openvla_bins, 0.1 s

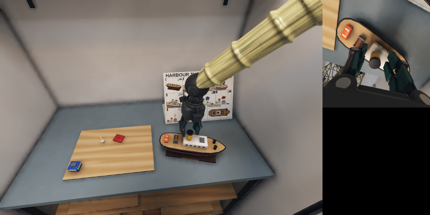R 127 99 670, 0 77 64, 98 -12 14, 52. Camera 661, 0 -76 -65

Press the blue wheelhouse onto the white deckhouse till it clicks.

120 120 119 128 124 125 117
